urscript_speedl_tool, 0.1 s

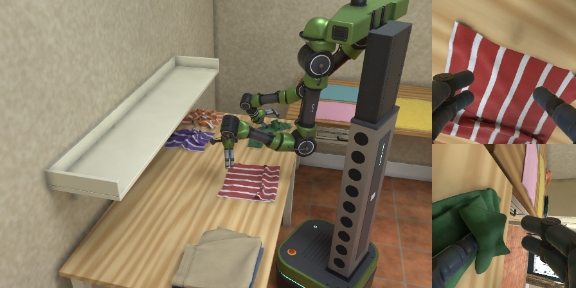R 323 1130 2160, 89 37 28, 36 -93 11, 35, tips 0 -26 146, 12 26 147, -12 25 147. L 33 1051 1609, 0 100 -1, -6 1 100, 60, tips 0 39 145, 12 -38 147, -12 -38 147. Base. Camera 1182, -1 51 86, 100 2 0

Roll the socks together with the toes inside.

speedl(in_tool([0.001, -0.012, -0.050, 0.11, -0.03, -0.07]), a=5) # right
rq_move(184) # right
set_thumb([0.000, 0.000, 0.000]) # right
set_index([0.000, 0.000, 0.000]) # right
set_middle([0.000, 0.000, 0.000]) # right
speedl(in_tool([0.000, 0.000, 0.000, 0.00, 0.00, 0.00]), a=5) # left
rq_move(133) # left
set_thumb([0.000, 0.000, 0.000]) # left
set_index([0.000, 0.000, 0.000]) # left
set_middle([0.000, 0.000, 0.000]) # left
set_base([0.000, 0.000, 0.00])
